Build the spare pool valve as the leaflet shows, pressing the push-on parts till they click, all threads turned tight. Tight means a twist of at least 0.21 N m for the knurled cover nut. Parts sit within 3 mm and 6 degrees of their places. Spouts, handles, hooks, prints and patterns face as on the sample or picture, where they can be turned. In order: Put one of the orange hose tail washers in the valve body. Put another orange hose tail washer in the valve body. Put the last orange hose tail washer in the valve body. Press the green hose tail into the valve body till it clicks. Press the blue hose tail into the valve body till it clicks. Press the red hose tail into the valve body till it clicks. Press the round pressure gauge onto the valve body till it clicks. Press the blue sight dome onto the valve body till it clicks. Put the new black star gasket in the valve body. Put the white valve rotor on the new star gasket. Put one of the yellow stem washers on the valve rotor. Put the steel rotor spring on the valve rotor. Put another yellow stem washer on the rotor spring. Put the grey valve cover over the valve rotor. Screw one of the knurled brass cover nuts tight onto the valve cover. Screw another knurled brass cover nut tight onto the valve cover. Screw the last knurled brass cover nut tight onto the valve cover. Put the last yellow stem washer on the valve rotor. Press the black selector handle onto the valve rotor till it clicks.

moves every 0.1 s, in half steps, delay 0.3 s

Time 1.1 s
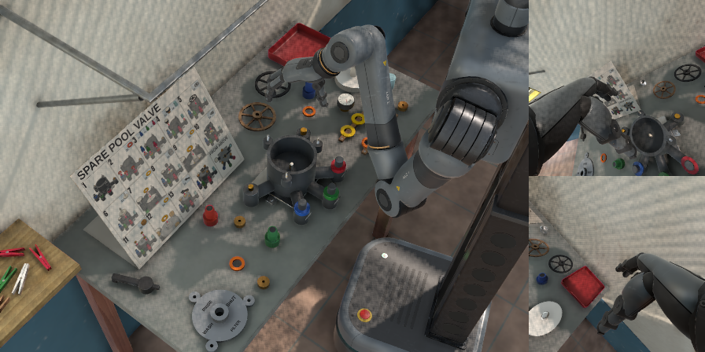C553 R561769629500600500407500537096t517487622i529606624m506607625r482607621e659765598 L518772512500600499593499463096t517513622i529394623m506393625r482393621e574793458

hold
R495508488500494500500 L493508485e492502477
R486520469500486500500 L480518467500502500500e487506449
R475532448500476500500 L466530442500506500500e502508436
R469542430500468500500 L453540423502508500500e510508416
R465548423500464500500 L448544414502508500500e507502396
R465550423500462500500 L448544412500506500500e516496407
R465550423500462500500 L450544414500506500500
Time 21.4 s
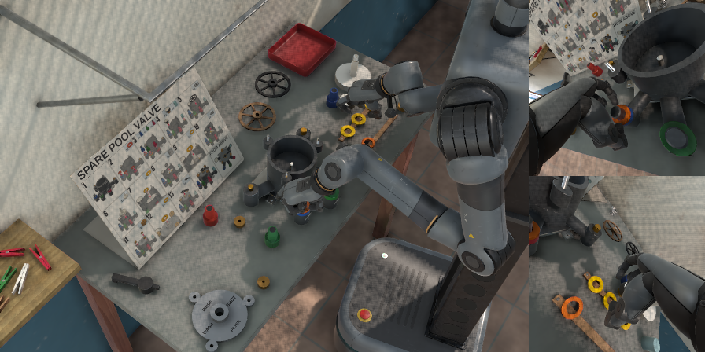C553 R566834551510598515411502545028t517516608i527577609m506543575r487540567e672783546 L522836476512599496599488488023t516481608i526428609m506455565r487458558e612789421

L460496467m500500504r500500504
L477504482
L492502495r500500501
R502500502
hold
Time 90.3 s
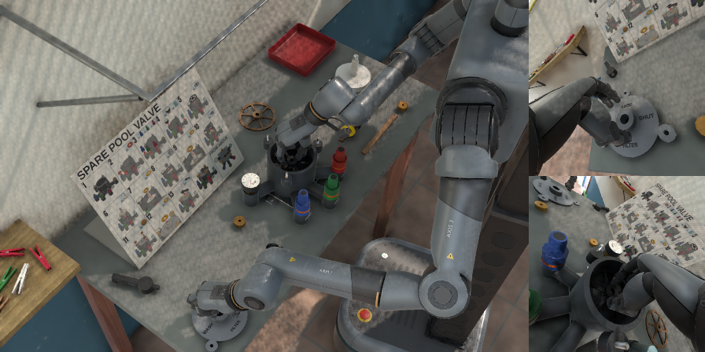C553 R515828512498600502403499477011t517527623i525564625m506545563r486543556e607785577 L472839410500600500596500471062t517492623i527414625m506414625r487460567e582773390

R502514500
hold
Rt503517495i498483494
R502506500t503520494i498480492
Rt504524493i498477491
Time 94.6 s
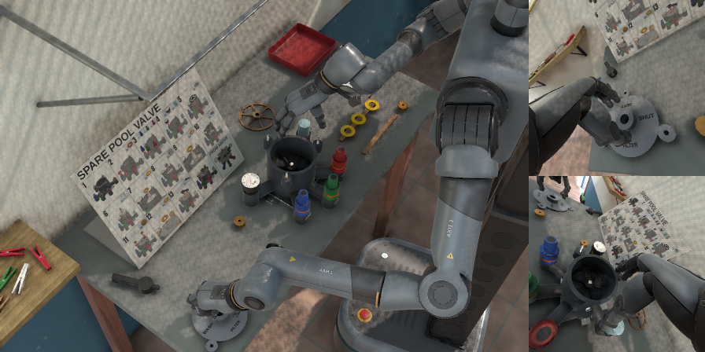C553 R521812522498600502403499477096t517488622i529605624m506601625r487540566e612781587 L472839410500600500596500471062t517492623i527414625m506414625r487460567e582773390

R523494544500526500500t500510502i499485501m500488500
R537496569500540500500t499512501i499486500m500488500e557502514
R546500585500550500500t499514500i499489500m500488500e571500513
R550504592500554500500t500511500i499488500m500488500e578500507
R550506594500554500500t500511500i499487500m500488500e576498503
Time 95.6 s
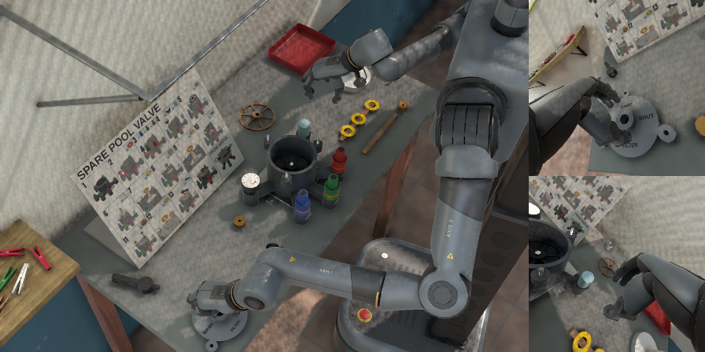C553 R540813556499600501410498544044t517516624i526575625m506578625r487540566e641781589 L472839410500600500596500471062t517492623i527414625m506414625r487460567e582773390

R550512594500556500500t501511498i500494499m500495498r500500498e547494487
R550512594500556498500t500502500i500499500m500499500r500500501e539496485
R550514594500556498500i500502500r500500501e533498482
R550516594500556498500m500502501e527500482
R548518589500552498500e519504481
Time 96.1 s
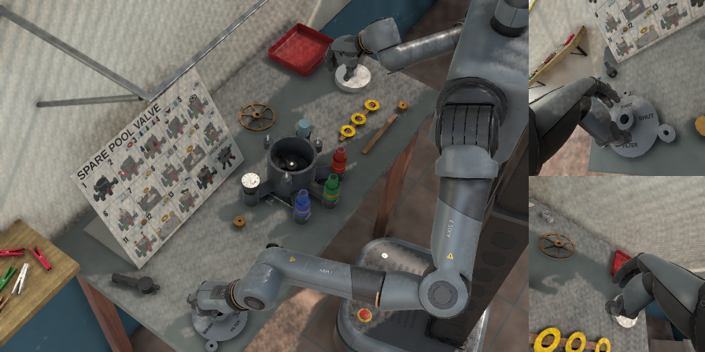C553 R553815582500600500444499583033t517523623i526571624m506573624r487540566e654779586 L472839410500600500596500471062t517492623i527414625m506414625r487460567e582773390

R539518573500544500500e511506485
R527518552500532500500e505504488
R514512527502516498500
R505504508502506498500
hold
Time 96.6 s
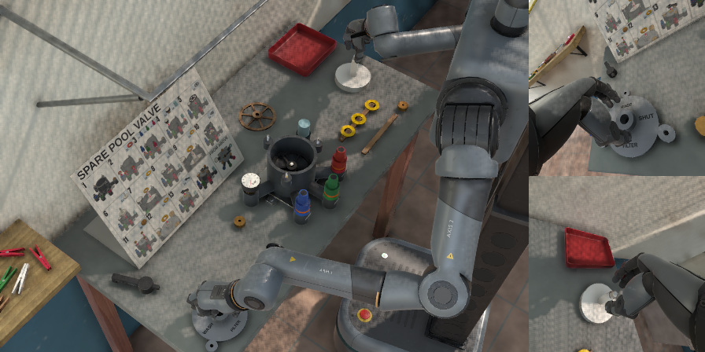C553 R565820602500600499484501599038t517519624i526574624m506574625r487540567e660779581 L472839410500600500596500471062t517492623i527414625m506414625r487460567e582773390

hold
hold
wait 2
R498502500
hold
hold
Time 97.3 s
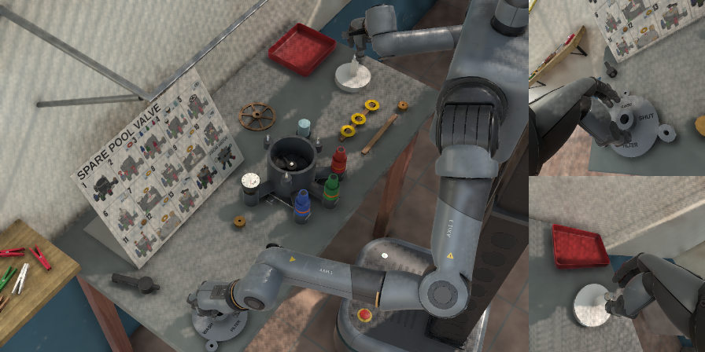C553 R565820603500600500486500599038t517519624i526574624m506574625r487540567e659779581 L472839410500600500596500471062t517492623i527414625m506414625r487460567e582773390

hold
R502512498t500506500i500496500m500495500
R502526496
R502538498t500506500i500496500m500495500
R500542500500500502500t500505500i500496500m500495500
R502536498t500504500i500496500m500495500
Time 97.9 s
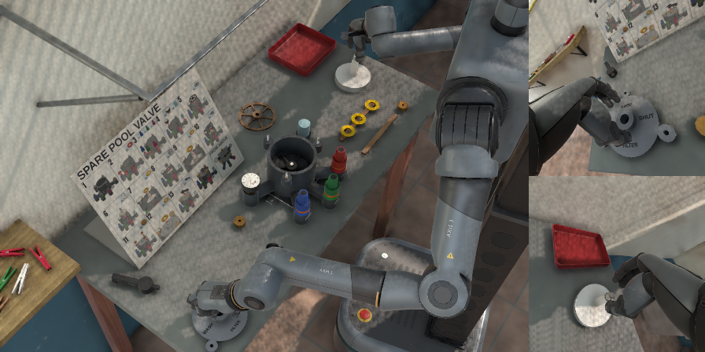C553 R565823603501600500486500599033t517522624i526572624m506572625r487540567e659780580 L472839410500600500596500471062t517492623i527414625m506414625r487460567e582773390

R502524498t500504500i500496500m500495500
R500510500t500504500i500496500m500495500
Rt500504500i500496500m500495500
Rt500505500i500496500m500495500
R500500500t500500499i500495500m500500499
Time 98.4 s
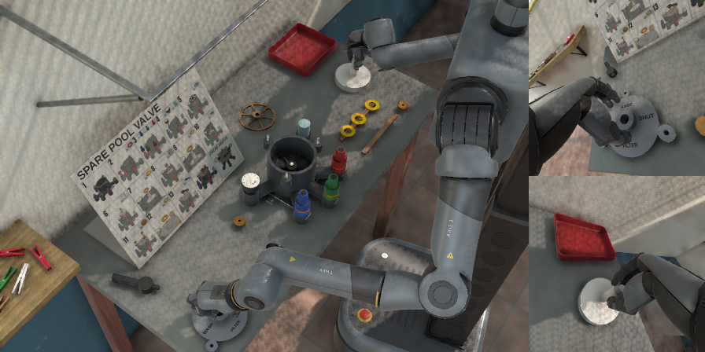C553 R565831603500600500486500599019t517529624i525566624m506564625r487540567e660781579 L472839410500600500596500471062t517492623i527414625m506414625r487460567e582773390

Rt500500499i500497500
Rt501508498i500498499m500495498r500500499
Rt501515496i500496498m500492498r500500497
Rt501514497m500494499
Rt501514496i500495498m500493497r500500497
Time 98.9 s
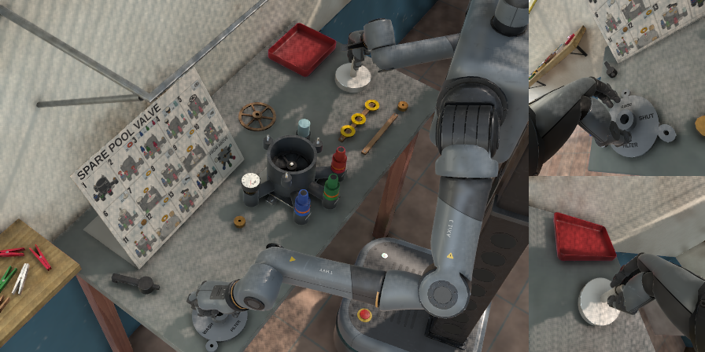C553 R565831603500600500486500599014t517531623i525562625m506561624r487540567e660781579 L472839410500600500596500471062t517492623i527414625m506414625r487460567e582773390

R500496500m500493497r500500497
R500492500t501513496r500500497
R496478496500498500500r500500497
R491464485500492500500e495496512
R477450456500482500500t501515496i500494499m500492497r500501497e489498515
